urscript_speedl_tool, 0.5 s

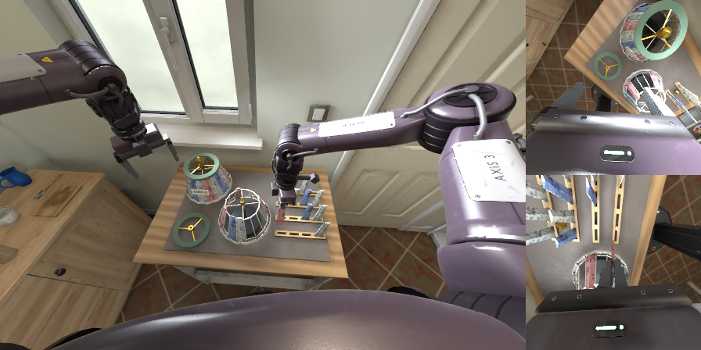R 72 568 316, 0 100 -8, 9 -8 -99, 4. L -332 408 366, 0 100 0, 81 0 58, 110. Base. Camera 808, 0 78 62, 100 0 0

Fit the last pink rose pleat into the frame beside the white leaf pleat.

speedl(in_tool([-0.207, 0.031, -0.014, -0.21, -0.07, -0.40]), a=5) # right
rq_move(255) # right
speedl(in_tool([0.003, -0.003, 0.001, 0.00, 0.00, 0.00]), a=5) # left
rq_move(0) # left
set_base([0.000, 0.000, 0.000])
